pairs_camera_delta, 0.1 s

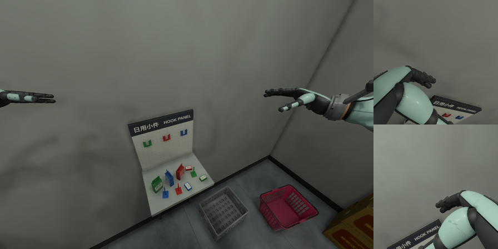R 261 -72 369, -97 11 23, 11 -64 76, 81, tips 13 -10 103, 18 89 104, 3 89 105. L -375 -68 323, 85 -5 53, 53 20 -82, 81, tips 13 10 103, 18 -89 104, 3 -89 105. Base. Camera 750, 0 -82 -57

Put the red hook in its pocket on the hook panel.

R: position x=+0 y=+0 z=-1 rotation rx=-0.1 ry=+0.0 rz=+0.0 grip=-9 index index_x=-4 index_y=+0 index_z=+0 middle middle_x=+0 middle_y=-40 middle_z=-14 | L: position x=+0 y=+0 z=-1 rotation rx=+0.1 ry=+0.0 rz=+0.0
